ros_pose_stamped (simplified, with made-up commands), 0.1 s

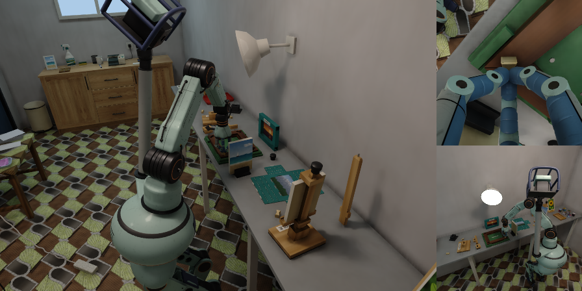R 318 360 864, 1 -1 -100, 97 25 0, 0, tips 0 -8 147, 6 3 147, -6 3 147. Base. Camera -102 -914 1655, 25 83 -49, 95 -31 -4
pose: {position: {x: 0.3177, y: 0.3599, z: 0.8642}, orientation: {x: 0.612, y: 0.791, z: -0.001, w: 0.004}}
gripper: {position: 0.0000}
thumb: {thumb_x: 0.0000, thumb_y: -0.0079, thumb_z: 0.1468}
index: {index_x: 0.0065, index_y: 0.0033, index_z: 0.1471}
middle: {middle_x: -0.0063, middle_y: 0.0034, middle_z: 0.1469}
base: {forward: 0.0000, left: 0.0000, turn_left: 0.000}

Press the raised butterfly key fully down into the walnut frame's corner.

pose: {position: {x: 0.3173, y: 0.3601, z: 0.8535}, orientation: {x: 0.612, y: 0.791, z: -0.002, w: 0.005}}
thumb: {thumb_x: 0.0000, thumb_y: 0.0041, thumb_z: 0.1403}
index: {index_x: -0.0085, index_y: -0.0047, index_z: 0.1366}
middle: {middle_x: 0.0077, middle_y: -0.0046, middle_z: 0.1368}
base: {forward: 0.0000, left: -0.0001, turn_left: 0.000}
